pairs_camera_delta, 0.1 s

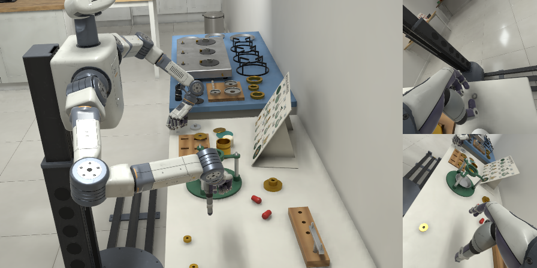R 39 207 1482, 4 89 46, 24 -46 86, 96, tips 15 -9 124, 24 103 125, 6 103 125, -10 40 66, -21 39 59. L -112 -21 2270, 4 89 46, 85 -27 46, 14, tips 17 -26 107, 17 -68 108, 6 -43 74, -10 -40 66, -22 -39 60. Base. Camera 1047, -4 -88 -47

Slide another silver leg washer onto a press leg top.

R: position x=+0 y=+0 z=+0 thumb thumb_x=+0 thumb_y=-1 thumb_z=+0 index index_x=+0 index_y=+0 index_z=+0 middle middle_x=+0 middle_y=+0 middle_z=+0 ring ring_x=+0 ring_y=+0 ring_z=+0 little little_x=+0 little_y=+0 little_z=+0 | L: position x=+1 y=+9 z=+4 rotation rx=+0.0 ry=+0.0 rz=-0.1 grip=+1 thumb thumb_x=+0 thumb_y=+1 thumb_z=+0 index index_x=+0 index_y=+0 index_z=+0 middle middle_x=+0 middle_y=+0 middle_z=+0 ring ring_x=+0 ring_y=+0 ring_z=+0 little little_x=+0 little_y=+0 little_z=+0 | base forward=+0 left=+0 turn_left=+0.0
